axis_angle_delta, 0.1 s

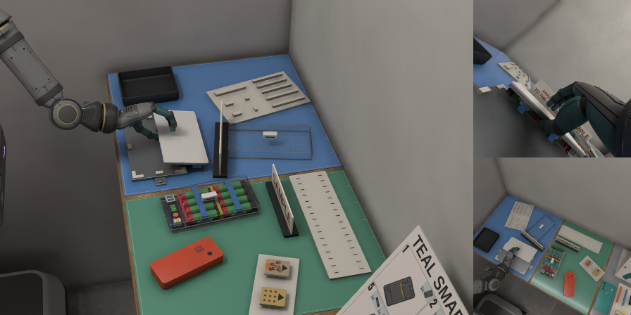R 542 -42 45, 60 1 -80, 80 1 60, 29, tips 13 18 105, 18 59 106, 4 60 105. Base. Camera 435 -1280 1043, 16 74 -66, 98 -21 1

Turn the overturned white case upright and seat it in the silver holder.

position: 0.4 0.0 0.9; rotation: 0.04 1.00 0.00 2.5; gripper: 2.8; thumb: 0.0 0.1 0.0; index: 0.0 0.0 0.0; middle: 0.0 0.0 0.0
base: 0.0 0.0 0.0
